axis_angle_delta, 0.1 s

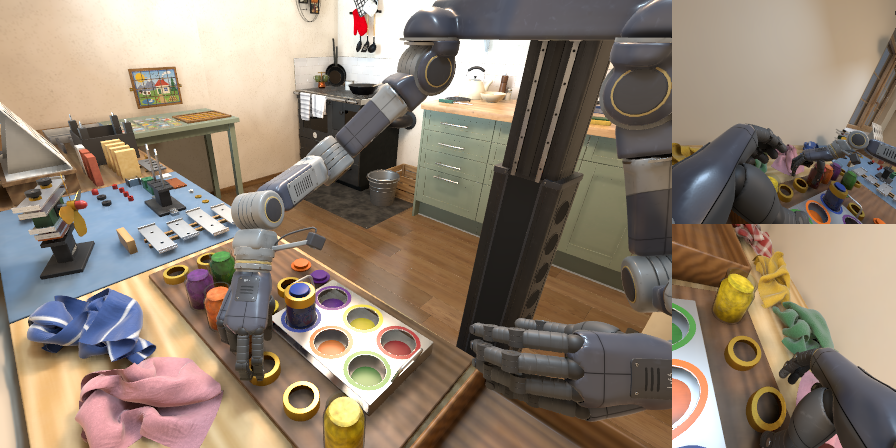R 614 -37 59, 1 2 -100, 65 76 2, 67, tips 15 6 124, 24 88 125, 6 88 125, -10 40 66, -21 39 59. L 435 252 236, 6 -92 -38, -95 7 -31, 76, tips 15 -1 124, 21 -92 125, 4 -92 125, -13 -93 122, -28 -94 107. Base. Camera 757 375 524, -52 -72 -47, -81 59 0

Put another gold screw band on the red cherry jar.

right position: 0.0 0.0 -0.3; gripper: 6.7; thumb: 0.0 0.0 0.0; index: 0.0 0.0 0.0; middle: 0.0 0.0 0.0; ring: 0.0 0.0 -0.1; little: 0.0 0.0 0.0
left position: 0.0 0.0 0.0; gripper: 7.6; thumb: 0.0 0.1 0.0; index: 0.0 -0.1 0.0; middle: 0.0 -0.1 0.0; ring: 0.0 0.0 0.0; little: 0.0 0.0 0.0
base: 0.0 0.0 0.0
